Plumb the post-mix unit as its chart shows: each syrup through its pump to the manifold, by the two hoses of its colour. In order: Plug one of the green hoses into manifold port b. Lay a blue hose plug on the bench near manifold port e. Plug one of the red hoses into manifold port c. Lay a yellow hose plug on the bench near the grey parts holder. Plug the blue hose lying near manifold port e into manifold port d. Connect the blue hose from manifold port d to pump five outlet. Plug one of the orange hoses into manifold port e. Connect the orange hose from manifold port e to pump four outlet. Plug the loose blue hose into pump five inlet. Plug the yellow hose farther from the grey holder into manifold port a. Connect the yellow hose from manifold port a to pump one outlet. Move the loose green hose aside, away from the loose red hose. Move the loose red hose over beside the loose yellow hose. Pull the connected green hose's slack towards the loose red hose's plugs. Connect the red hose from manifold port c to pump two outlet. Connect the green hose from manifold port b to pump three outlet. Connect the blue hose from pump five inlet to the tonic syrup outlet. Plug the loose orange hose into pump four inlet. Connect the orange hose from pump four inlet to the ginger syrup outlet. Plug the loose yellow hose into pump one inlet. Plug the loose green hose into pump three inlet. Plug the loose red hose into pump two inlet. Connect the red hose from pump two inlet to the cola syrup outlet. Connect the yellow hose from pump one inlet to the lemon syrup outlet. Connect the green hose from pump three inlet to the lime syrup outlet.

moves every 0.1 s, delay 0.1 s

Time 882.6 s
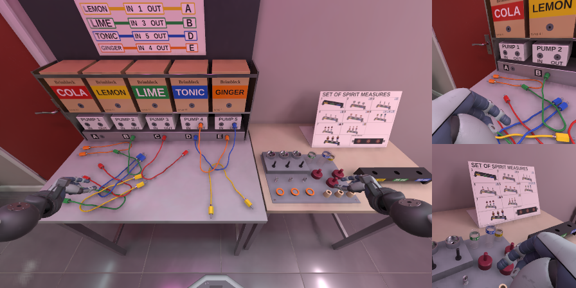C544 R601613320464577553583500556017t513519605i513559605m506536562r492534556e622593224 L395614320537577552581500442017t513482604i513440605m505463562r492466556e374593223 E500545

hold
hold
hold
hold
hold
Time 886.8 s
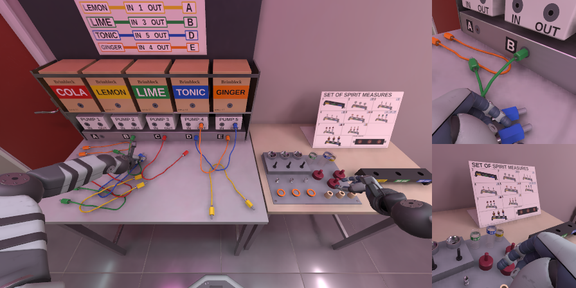C544 R602613320464577553583500556017t513519605i513559605m506536562r492534556e621594222 L404656383545568558589476461014t513480605i513443605m505463562r492466555e394575290 E500545

L497511500i499496501
L498512500
Li498492502
Li497490502
L500511499i497488502
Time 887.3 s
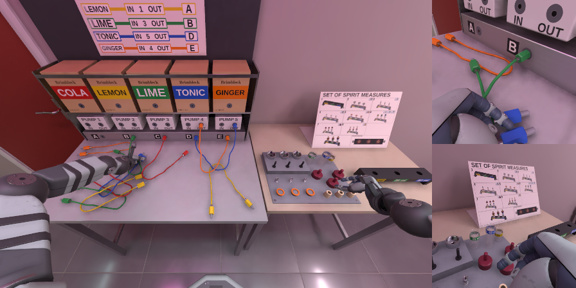C544 R602613321463576553583500556017t513519605i513559605m506536562r492534556e621593224 L402657385543568560589477461011t513480605i514448605m505463562r492466555e394576293 E500545

Li497487501
Lt500499500i496487501
Lt500501500i496484501
Li496483501
L499512499i496482501
Li496481501
Li496481500
Li495481500
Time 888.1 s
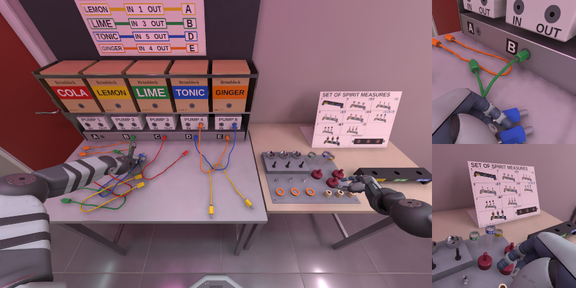C544 R601613321463576553583500556017t513519605i513559605m506536562r492534556e621593224 L402657385543567560589477461014t512481605i513445605m505463562r492466555e394576293 E500545

Li495481500
L497512500i495480500
L497507500499500499500
L497501500i496480500
L496495500500500499500i496482499
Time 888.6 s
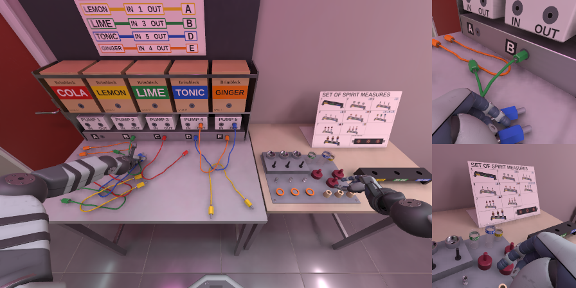C544 R601613320463576553583500556017t513519605i513559605m506536562r492534556e621593224 L403656385543567560589478460018t512481605i512437606m505463562r492466555e393576292 E500545

L496490497i497489499
L499482491i500502500
L500479483500500500500i502512501
L499483477i502515500
L498489476i502511500
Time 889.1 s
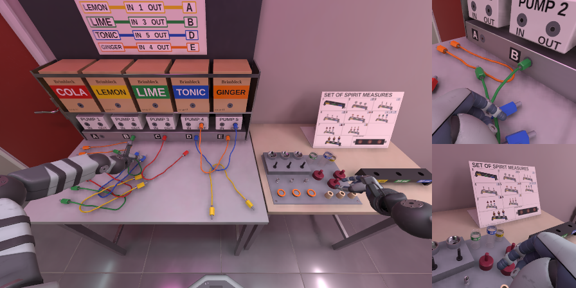C544 R602613320464577553583500556017t513519605i513559605m506536562r492534556e621594222 L403649379544567560589477460021t512481605i511432606m505463562r492466555e390571287 E500545

L498495480i501506500
L499496487i501503500
L500498493
hold
hold
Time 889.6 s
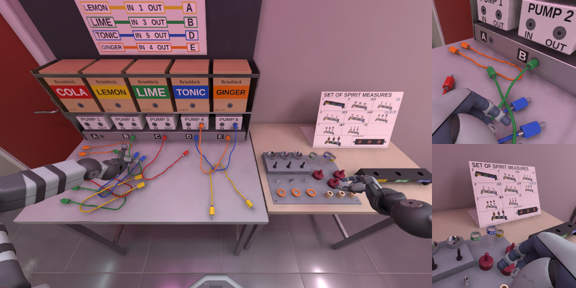C544 R602613320464577553583500556017t513519605i513559605m506536562r492534556e622593222 L402647372544567560589477461016t513481605i513440606m505463562r492466555e385568280 E500545

hold
L501503507t500499500i500502500
L502507516499500500500i500501500
L503510523498501500500
L503512524498501499500
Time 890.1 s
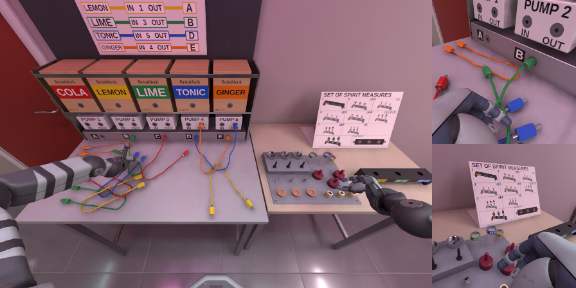C544 R602613320464577553583500556017t513519605i513559605m506536562r492534556e622594223 L403648375544568559589477461015t513480605i513441606m505463562r492466555e387569283 E500545

L502513517
L501513507499500500500
L499511501
L498509500
L498509499
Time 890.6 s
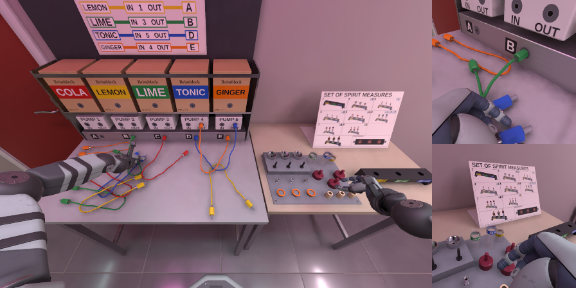C544 R602613320464577553583500556017t513519605i513559605m506536562r492534556e621594222 L403655383545569557588475460015t513480605i513441606m505463562r492466555e394573291 E500545

L498507500
L498506500
L499505499
L499504498
Li499499500
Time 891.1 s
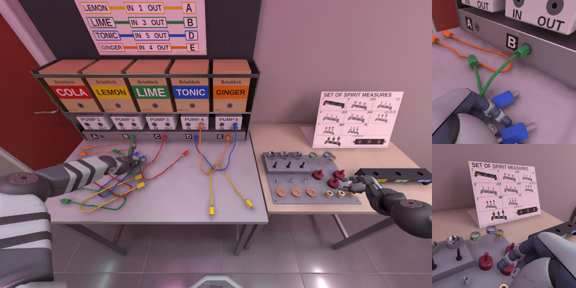C544 R602613320464577553583500556017t513519605i513559605m506536562r492534556e621594223 L402659384544569557589476460014t513480605i514442605m505464562r492466555e395576292 E500545

hold
hold
Li498498500
hold
L499504495
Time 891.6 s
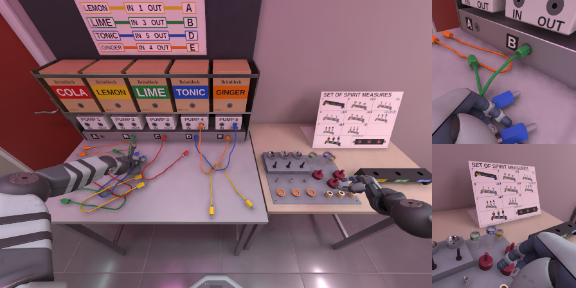C544 R602613320464577553583500556017t513519605i513559605m506536562r492534556e621594223 L402659384544569558589476460014t513480605i513442605m505464562r492466555e395576292 E500545

L498504493
L496504491
L496503491i498497501m500499501
hold
Li498496501
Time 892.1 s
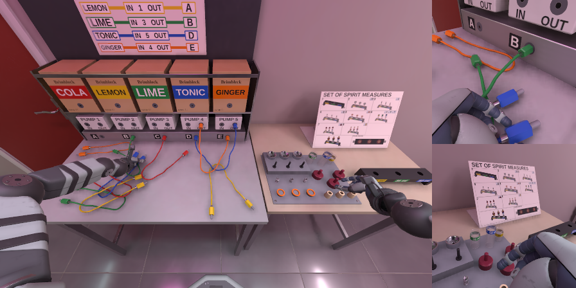C544 R602613320464577553583500556017t513519605i513559605m506536562r492534556e621594223 L401659382545569558589476460014t513480605i513443605m505463563r492466555e393576290 E500545

hold
Li498495500
Lt500497500i499501500
Lt500494500i500504500m500501500
hold
Lt500495500i500505500
L500503497t500492498i500507498m500500499
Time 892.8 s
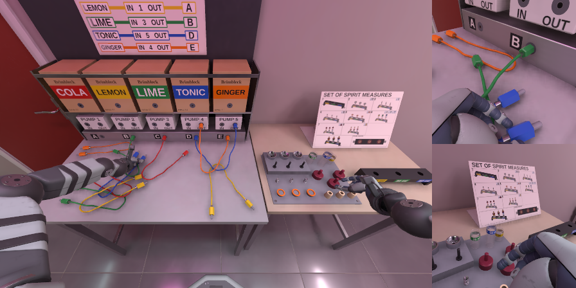C544 R602613320464577553583500556017t513519605i513559605m506536562r492534556e621594222 L401659381544569557589476460009t513476605i513446605m505463563r492466555e393575290 E500545

Lt502479493i503519493m500500497r500500498
Lt503468485i505529485
Lt504466483i506531483m500500497r500500497
L499501498m500500497
L499497498r500500498
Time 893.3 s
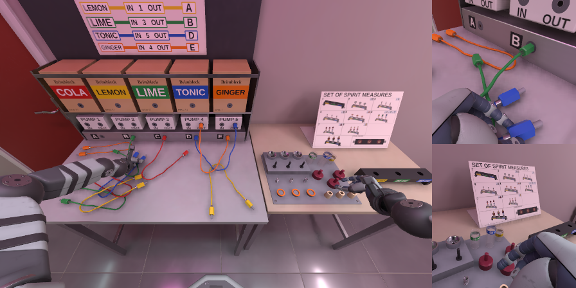C544 R602613320464577553583500556017t513519605i513559605m506536562r492534556e621594223 L401659381545569557588476460005t514473604i514449605m505464560r492466553e393576290 E500545

L499492498500500500500m500500497r500500498e495499497
L500486499t503471486i505527486r500500498
L501484500t502478492i504520492m500500497r500500498
L501486500t501485496i502513496r500500498
L500491500t501486496m500500498r500499498
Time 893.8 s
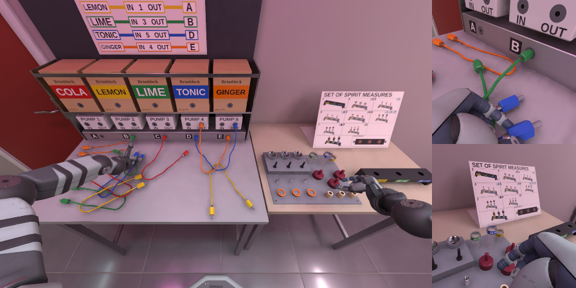C544 R602613320464577553583500556017t513519605i513559605m506536562r492534556e622593222 L402654381545569557588476460005t513473604i513448605m505463556r492466550e392573288 E500545

L500495500i502513496m500500498r500499498
L500498499t501487496i502512496m500500498
Lt501488497i502511497r500499499
Lt501489497m500499499
Lr500499499
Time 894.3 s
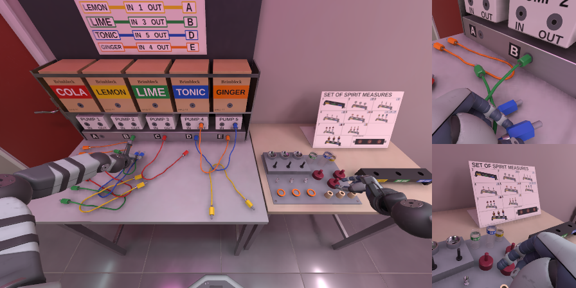C544 R602613320464577553583500556017t513519605i513559605m506536562r492534556e621593222 L402652381545569557588475460006t512474605i513448605m506463554r492465548e391572288 E500545

Li501510497
Lt501490497i501509497
L500496499501500500500t501491498i501508498r500500501
L502487498502499500500m500501501
L505477497503499500500i501509498
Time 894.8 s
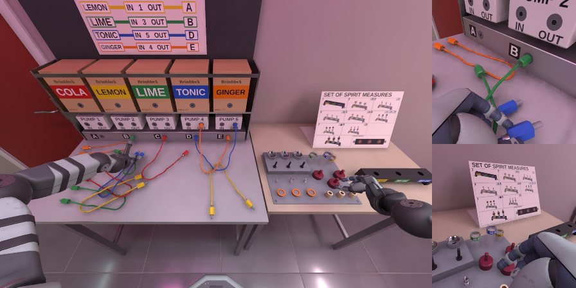C544 R602613320464577553583500556017t513519605i513559605m506536562r492534556e621594222 L402652381545569557588476460007t512474605i513447606m506462553r492464547e391572288 E500545

L508468496505499500500i501508498
L510464494506498500500t501493498i501507498m500500501r500501501
L514463493508497500500m500500502r500501502
L517465493509497501500
L520467492509497501500i501506498m500500502
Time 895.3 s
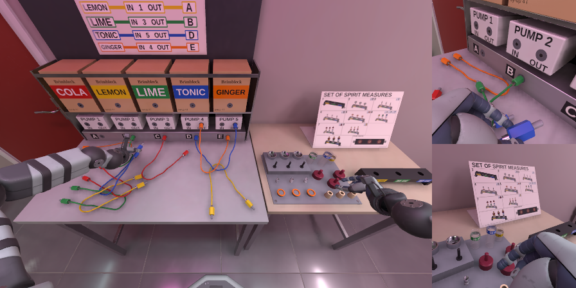C544 R602613320464577553583500556017t513519605i513559605m506536562r492534556e621594222 L406635380543562565590480461006t512474605i513447606m506463554r492465549e387565282 E500545

L522468492510497501500i501507498r500500501
L522468492510497501500t502491498i501508498
L521468491510497500500t502489497i501511497m500500499r500500499
L522469491511497500500t503487496i502513496m500500498r500499498
L520471492510498501500t503489497i502512497
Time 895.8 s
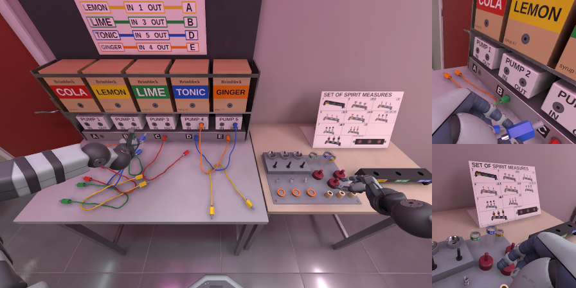C544 R602613320464577553583500556017t513519605i513559605m506536562r492534556e621593222 L417618376538550578592488463006t511474605i513447606m506463556r492465550e386560280 E500545

L516477494507499501500t503488496i502513496m500499498r500499498
L510485495505499501500t502491497i501510497
L504493497503499500500t502492498i501509498
L501498499t502491498r500500501
Li501509497m500501501
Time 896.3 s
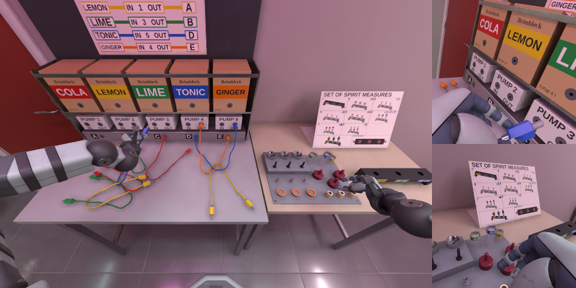C544 R602613320464577553583500556017t513519605i513559605m506536562r492534556e621593223 L424607373535541584593494465006t512474605i513448606m506462553r492464547e388557281 E500545

Lt502492498i501508497
Lt502493498i501506498r500501501
Lt502492498i501507498m500500502r500501501
Lt502490497i501510497m500500501
Lt503488497i502512497r500500499
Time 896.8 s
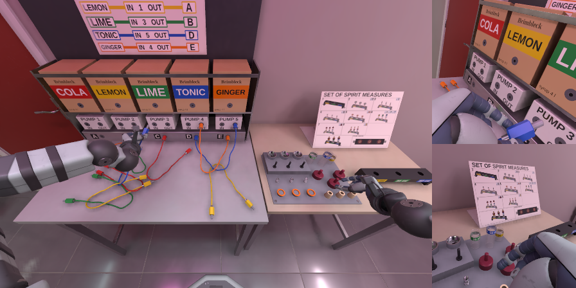C544 R602613320464577553583500556017t513519605i513559605m506536562r492534556e621593222 L425607374535540585593493465006t512474605i513447606m506463555r492465549e388557281 E500545

Li502512496m500499498
Lr500499498
Lt502489497
L499494497501500500500i501510497
L498484495503500499500m500500499
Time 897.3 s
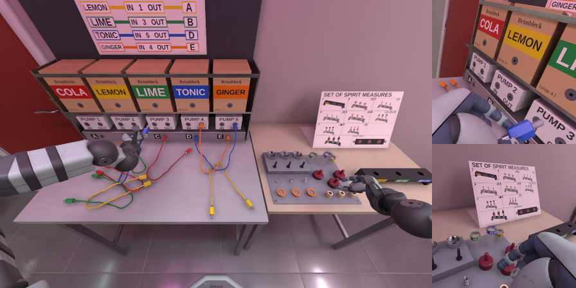C544 R602613320464577553583500556017t513519605i513559605m506536562r492534556e621593222 L425607374535540585593493465006t512474605i513448605m506462554r492464547e388557281 E500545

L497474493506500498500e492499489
L497467491507500497500e490499486
L496463491508500496500
L496462491509500496500i502511497
L497463491508500497500t503486496i502513496
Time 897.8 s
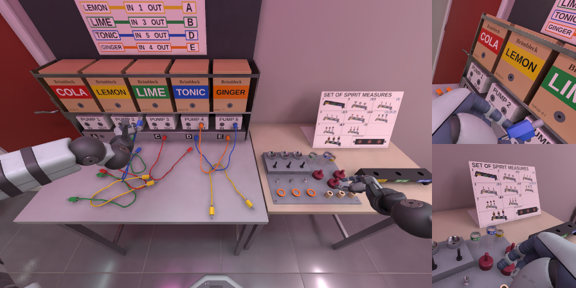C544 R602613320464577553583500556017t513519605i513559605m506536562r492534556e621594222 L423593371536530588593493464006t512474605i513448606m506462553r492464547e384556275 E500545

L497463491508500497500t503485495i503514495
L497463491508499496500t503484495i503515495
L496463491508499496500t503483494i503516494
L496462491509500497500t503481493i502518493
L496463491509500497500
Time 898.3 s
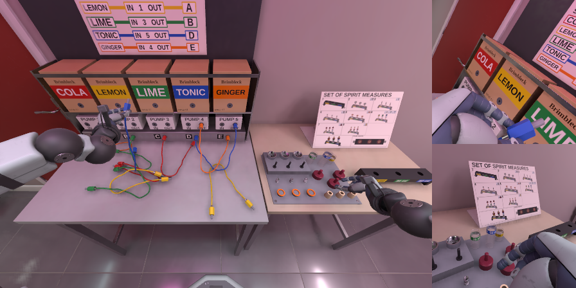C544 R602613320464577553583500556017t513519605i513559605m506536562r492534556e622594223 L422575367537515592593492464006t512473605i515448606m506462553r492464547e380554268 E500545

L496463490508500496500t504481493i501519492
L497463491508500496500
L497462491509500497500
L497463491509500497500t504479492
L497463491508500496500i504520492
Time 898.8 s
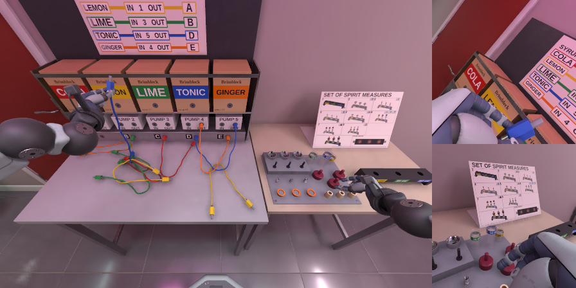C544 R602613320464577553583500556017t513519605i513559605m506536562r492534556e621594223 L419552362538497593592492462005t512473605i513448605m506462553r492464547e378553262 E500545

L496463491508499496500t504478492i504521492
L496462490508499497500
L497462490508500497500
L498467492507500497500t506481493i501519492
L498475494506500497500t506483495i501517494
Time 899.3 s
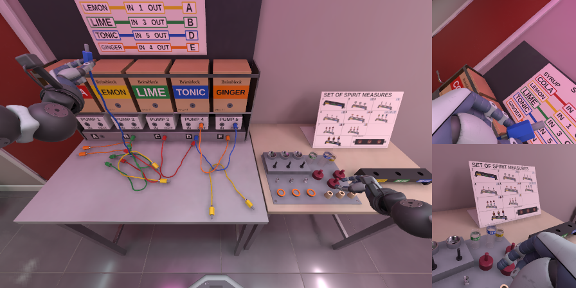C544 R602613320464577553583500556017t513519605i513559605m506536562r492534556e622593223 L418534358536482591592492462005t510472604i515448606m506462553r492464547e378550259 E500545

L499485496t506485496i501515495
L499494497t504488496i502512496
L499499498501500500500t501492498i501507498
Lt500494498i501506498m500501502r500501501
Lt499494498m500501503r500501502
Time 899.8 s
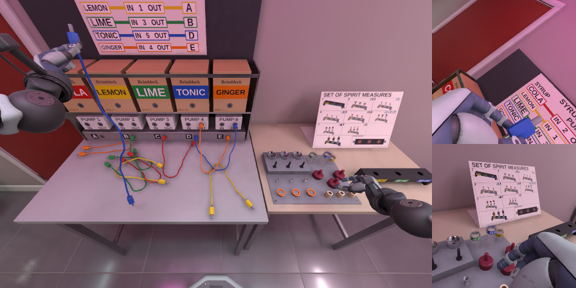C544 R602613320464577553583500556017t513519605i513559605m506536562r492534556e621593223 L417525357536474590592491461006t515474605i513448606m506462553r492464547e378549258 E500545

Lr500501503
Lt499490498i501509498
Lt501487496i502512496r500499500
Lt501484495i502515495m500499499r500499498
Lt501486496i502514496m500499498
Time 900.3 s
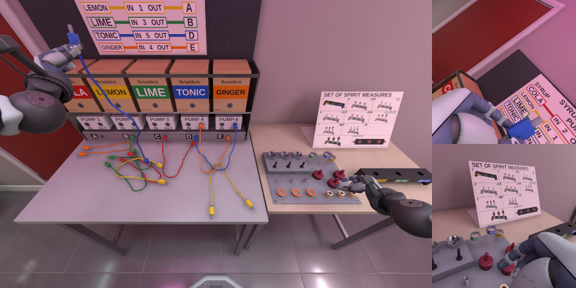C544 R602613320464577553583500556017t513519605i513559605m506536562r492534556e621593223 L417525357536474590592492461006t513474605i513447606m506463555r492465550e378549258 E500545

Lt501487496i502512496
Lt502488497r500500499
Lt502490497i502510497
hold
Lt501490497i501509497
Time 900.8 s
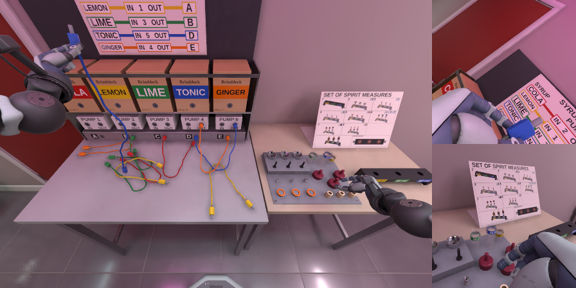C544 R602613320464577553583500556017t513519605i513559605m506536562r492534556e621593223 L417525357536474590592492461006t513474605i513448606m506462553r492464547e378549258 E500545

hold
hold
Lt501489497
Lt501487496i502512496
hold
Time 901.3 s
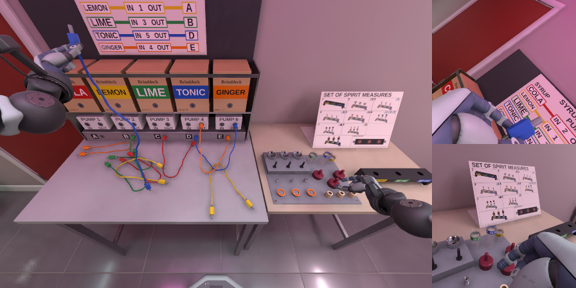C544 R602613320464577553583500556017t513519605i513559605m506536562r492534556e621593223 L417525357536474590592492461006t513474605i513448605m506462553r492464547e378549258 E500545

hold
Lt501486496i502513496
Lm500500499
B502494505
Lt502487496 B506483513
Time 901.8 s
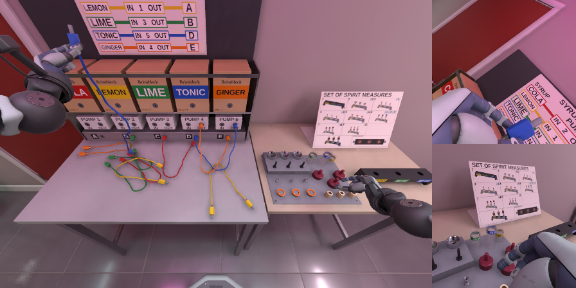C544 R602613320464577553583500556017t513519605i513559605m506536562r492534556e621593223 L417525357536474590592492461006t512473605i513448605m506462553r492464547e378549258 E500545

Li502512496 B512470523
Lt502488497 B516459532
Li502511497 B519451539
B521446542
Lt501489497 B523445543
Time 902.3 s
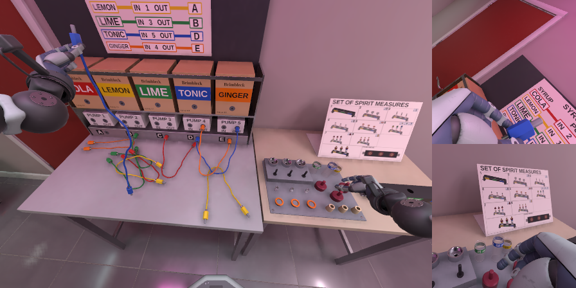C544 R603613320464577553583500556017t513519605i513559605m506536562r492534556e622594223 L418525357536474590592492461006t512474605i513448605m506462553r492464547e380548259 E500545

Lt501490497i501510497 B522447542
Lt501492498i501509498m500500501 B519453538
Li501508498r500500501 B515461532
Lt501493498m499501502 B511471523
Lt501494498i501507498m499501502r500501502 B506483513
